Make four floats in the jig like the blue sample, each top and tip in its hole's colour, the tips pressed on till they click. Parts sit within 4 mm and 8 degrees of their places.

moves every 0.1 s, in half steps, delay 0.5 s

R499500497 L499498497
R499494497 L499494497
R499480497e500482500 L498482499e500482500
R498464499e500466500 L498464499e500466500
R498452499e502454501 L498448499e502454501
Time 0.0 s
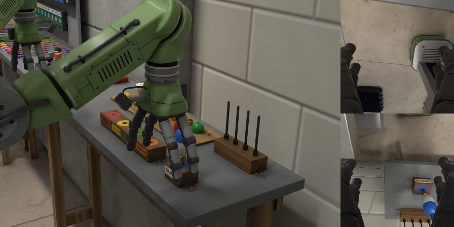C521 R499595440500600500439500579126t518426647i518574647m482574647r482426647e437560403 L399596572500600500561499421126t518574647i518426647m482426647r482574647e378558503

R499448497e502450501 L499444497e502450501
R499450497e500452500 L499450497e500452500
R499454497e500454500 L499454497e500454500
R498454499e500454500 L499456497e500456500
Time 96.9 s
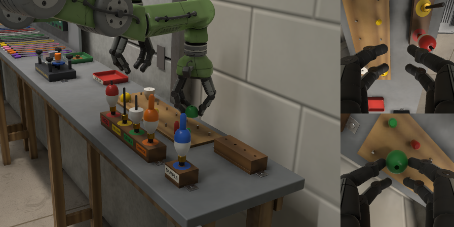C521 R516607540501600500403501526032t518476646i518524647m482517645r482482645e466536483 L476587562499600499416499446030t519523646i518477646m482478646r482523646e405543533

R420458475499480502500 L520550581
R433464480499484502500 L517542567
R451474483499488502500 L512530546
R466484489 L508520529
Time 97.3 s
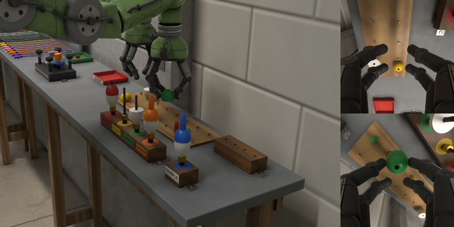C521 R499594534501600501401501511032t518476646i518524647m482517645r482482645e454538473 L480598582499600499416499446030t519523646i518477646m482477646r482523646e413543543

R483492493497496501500 L504510512
L501504503
hold
L499498497
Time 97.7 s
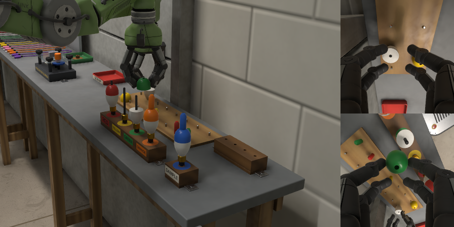C521 R484586529501600501400501498032t518476646i518524647m482517645r482482645e444537465 L484608599499600499416499446030t519523646i518477646m482477646r482523646e420540554

hold
hold
hold
L500498496
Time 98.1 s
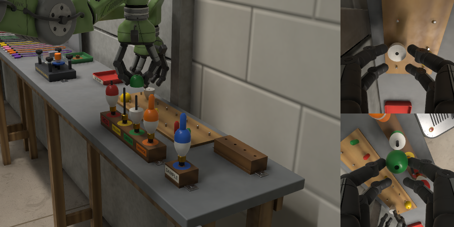C521 R481584528500600500400500496032t518476646i518524647m482517645r482482645e442536463 L485610602500600500416500446030t519523646i518477646m482477646r482523646e422539556

hold
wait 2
R498504484 L498510499
R496510471 L498522499
R496512471 L496528499
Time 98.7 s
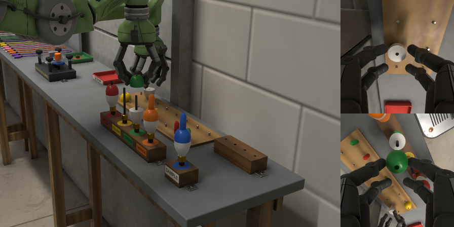C521 R481585528500600500400500496032t518476646i518524647m482517645r482482645e442536463 L485610601500600500416500446030t519523646i518477646m482477646r482523646e422539556

R497512480 L499524497t500498500i500502500m500502500r500498500
R498512489 L499518497t500492500i500508500m500508500r500492500
R500512496 L499512497t500493500i500506500m500506500r500494500
R499514497 L498506499t500497499i500506498m500506498r500494498
R498514499 Lt500499500i500501500m500501500r500499500
